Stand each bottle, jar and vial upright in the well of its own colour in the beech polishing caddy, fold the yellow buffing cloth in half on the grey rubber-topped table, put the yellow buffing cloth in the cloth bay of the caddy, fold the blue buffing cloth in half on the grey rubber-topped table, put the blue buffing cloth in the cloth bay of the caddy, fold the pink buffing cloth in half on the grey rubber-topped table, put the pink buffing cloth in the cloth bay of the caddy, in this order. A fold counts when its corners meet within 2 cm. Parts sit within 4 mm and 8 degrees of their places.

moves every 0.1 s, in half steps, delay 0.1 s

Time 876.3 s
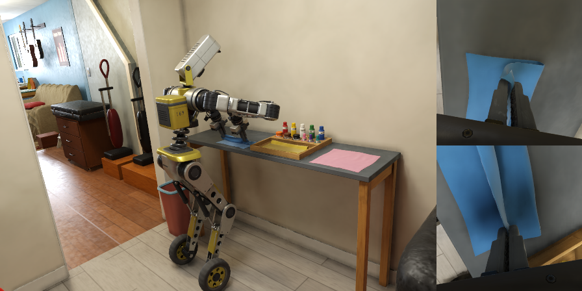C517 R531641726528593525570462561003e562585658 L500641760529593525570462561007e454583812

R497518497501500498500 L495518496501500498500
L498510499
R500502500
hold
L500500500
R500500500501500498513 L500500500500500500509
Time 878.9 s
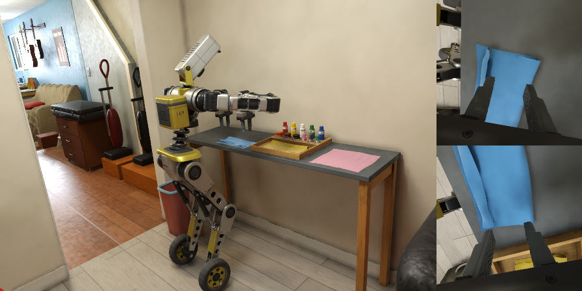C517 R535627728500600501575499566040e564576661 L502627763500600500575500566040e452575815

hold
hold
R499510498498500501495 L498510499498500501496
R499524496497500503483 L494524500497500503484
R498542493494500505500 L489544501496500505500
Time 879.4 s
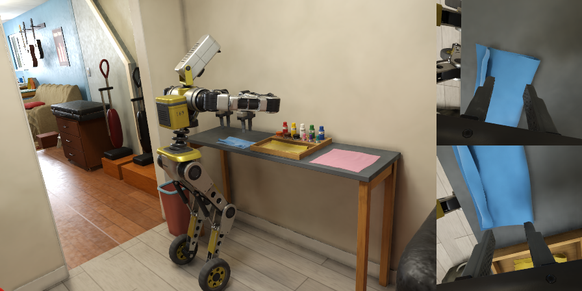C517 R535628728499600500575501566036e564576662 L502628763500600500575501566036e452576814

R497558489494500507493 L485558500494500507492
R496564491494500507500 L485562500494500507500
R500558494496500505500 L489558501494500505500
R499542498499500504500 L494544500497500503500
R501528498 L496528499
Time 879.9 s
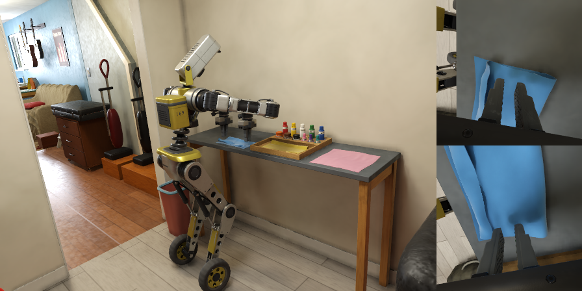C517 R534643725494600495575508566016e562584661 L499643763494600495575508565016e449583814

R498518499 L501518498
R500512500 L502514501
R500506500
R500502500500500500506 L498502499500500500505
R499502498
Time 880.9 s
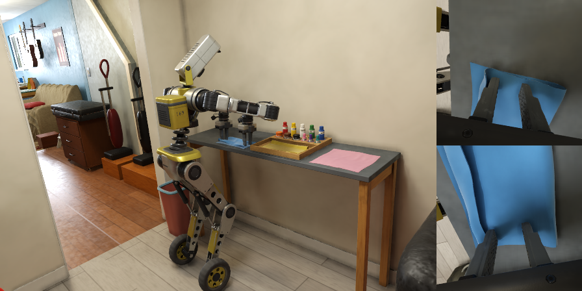C517 R533647724494600495575508566035e562586660 L498647763494600495575508566028e448586814

R495500494 L494502498
R497502495499500502506e502492499 L494502498500500500504
R497500495e501496496 L492502498
R497502495500500500506e499502498 L494502498499500502504
R497502495e501498498 L495500496
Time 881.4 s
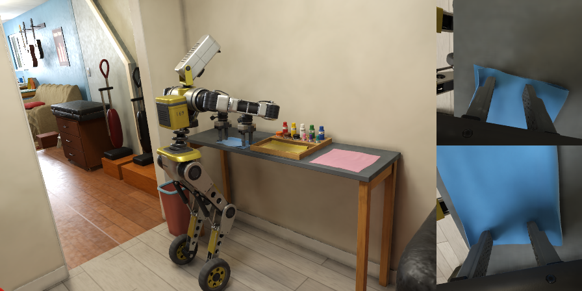C517 R533647723493600494575509565048e562585659 L497647762494600495575508566037e447586814

R497502495500500500506 L496502499499500502504
R497500495 L494502498
R499502498500500500506 L494502498500500500505
R497502497501500498500 L494502498503500497500
R497502495504500495500 L496504499504500495497
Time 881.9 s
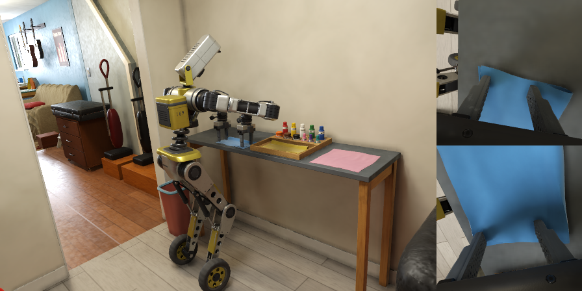C517 R532647722494600495575508566066e562585659 L496647762494600495575508566051e447586814

R497504495506500493500 L496504499506500493500
R501506498509500492500 L498504499509500492500
R500504500 L498504499
hold
L500502500
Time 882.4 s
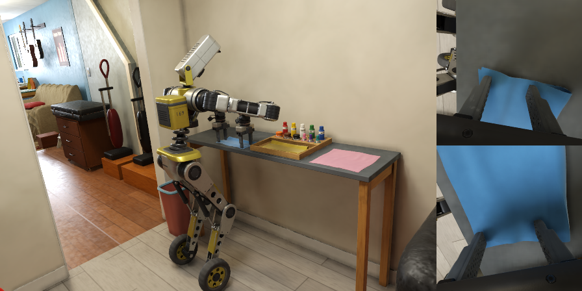C517 R532648722500600500575500566066e562585656 L495648761500600500575500566047e447586814

L500502500500500500503
hold
hold
R500492500 L500492500
R500480500500500500492 L500480500500500500497e503484503
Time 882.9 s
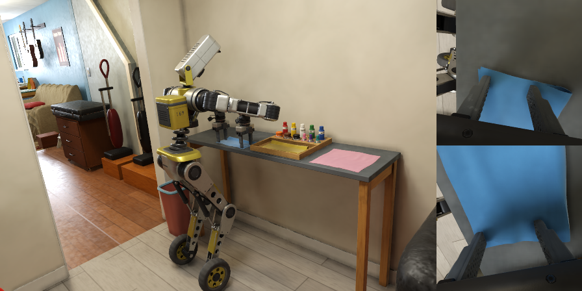C517 R532648722500600500575500566066e562585657 L495648761500600500575500566050e446586814

R505462506 L508462502
R511450514500500500483 L517448507500500500496
R516448523 L529448515
R521454529500500500478 L534456518
R518466524 L529468515
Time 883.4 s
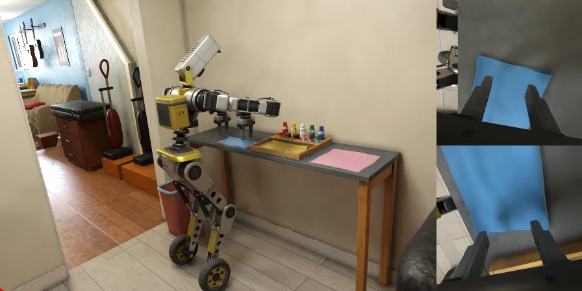C517 R534636725500600500575500566045e563580658 L500636764500600500575500566045e449580815

R512480516 L520478510
R504492507 L509490505
R501498502
hold
hold
R505510504498500499500 L505510506498500501500
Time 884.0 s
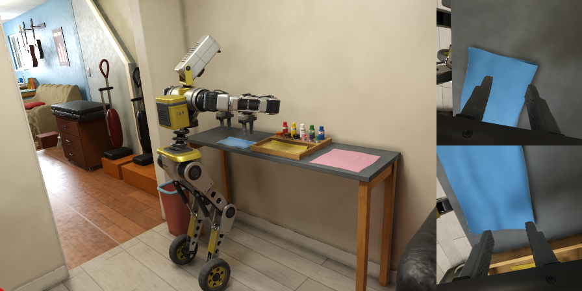C517 R536632728500600500575500566044e564578661 L503632765500600500575500566045e451577815

R510522507498500501500 L512522510497498503500
R517538513496498505500 L518538516496498505500
R522550517494498507500 L522550519496498505500
R515552513 L516550515497498503500
R507544504 L508542507498500501500
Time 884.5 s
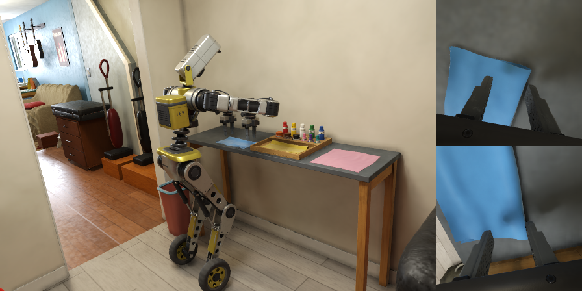C517 R541642731496600496574505567044e563581664 L507641769496600497574505567045e451581814

R504530501 L504530501
R503518503 L502520501
R505512506 L501512502
R505508506 L501510502
R501504502
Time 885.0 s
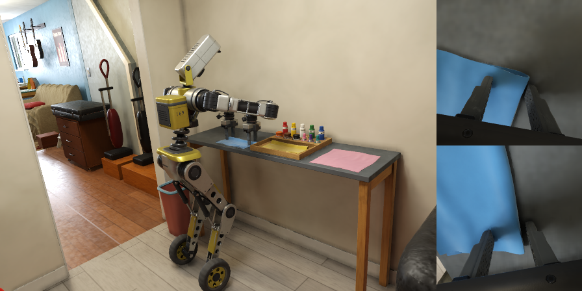C517 R542648732496600496574505567044e562585665 L508648770496600497574505567045e452584813

hold
hold
R499502498499500502495 L500502500500500500494
R499502498499500502490 L499502498500500500489
R497502497 L495502496
R497502495500500500493 L495502496500500500493
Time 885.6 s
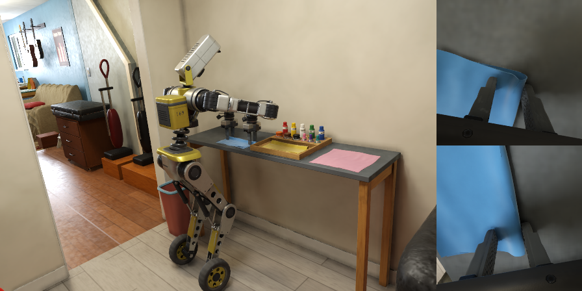C517 R542648732496600497574505567034e562585665 L508648770496600497574505567034e452585813

R495502494 L495502496
R497502497500500500496 L497502497500500500496
R495502496 L497502497
R497502497500500500495 L497502497500500500494
R497502495 L495502494
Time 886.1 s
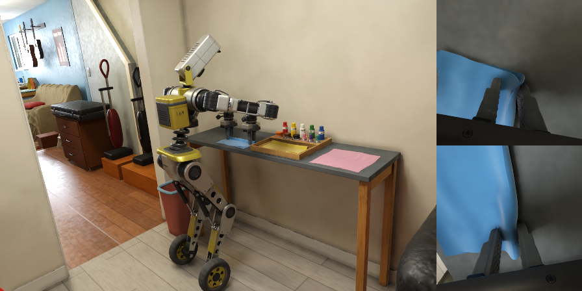C517 R541648731496600497574505567023e562585664 L507648769496600497574505567023e451585813

R497502497500500500493 L495504496500500500493
R495502496 L495504496
R497502497500500500497 L495504496499500502496
R497502495 L495504496
R497504497500500500495 L495504496
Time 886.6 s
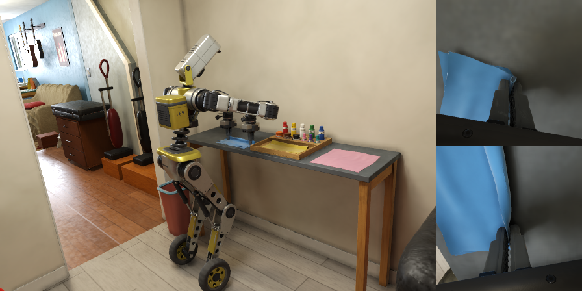C517 R540648730496600497574505567005e562585663 L506648768496600497574505567004e451585813

R497502497
R495502494 L495504496500500500495
hold
L494504498
hold
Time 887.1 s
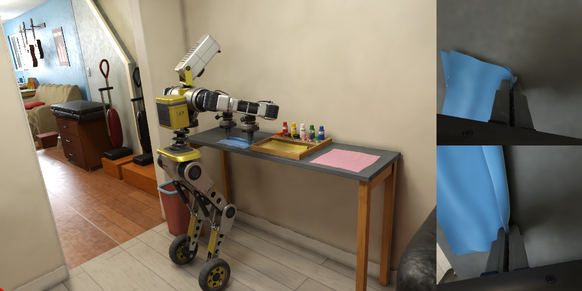C517 R539648730496600497574505567003e562585663 L506648767497600497574504567002e451585813

hold
R501496498501500498500 L496498499500500500500
R499488498503500497500 L496490499502500499500
R497476495504500495500 L496476499503500497500
R495464494504500495500 L493464494504500495500
R490456491503500497500e507474492 L488456490
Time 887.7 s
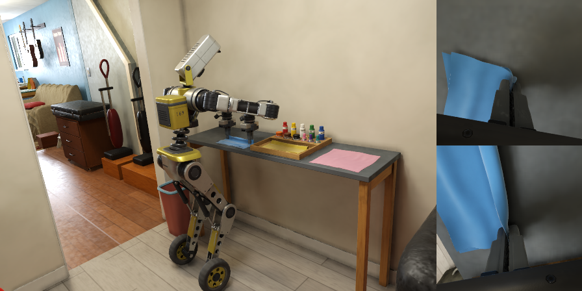C517 R539645729498600498574502567003e562584662 L505645767498600498575503566002e450584813

R485454487 L485452487502500499500
R484452485 L485452487
R487450488 L487450488
R490450491 L490450491
R493450494 L493448494
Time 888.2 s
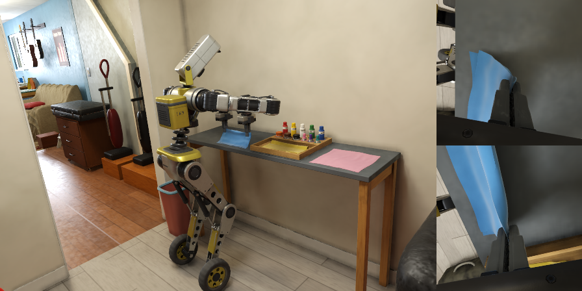C517 R535632726500600500574500567003e564578660 L501632764500600500575500567002e450578815

R497448497 L497448497
R498448499 L499450498
R500452500 L501454498e506466502
R500460500 L500458500e504472501
R500472500 L500470500e502484501
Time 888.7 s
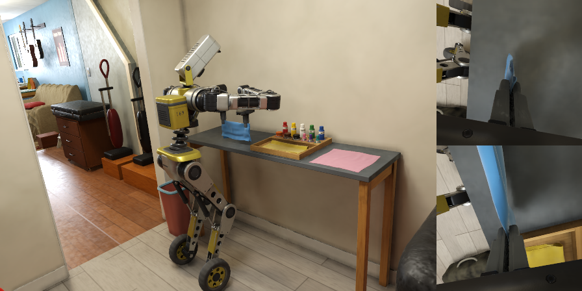C517 R534618725500600500574500567003e564572660 L500618763500600500575500567002e452571815

R500482500 L500482500
R500492500
L500498500
L500500500
hold
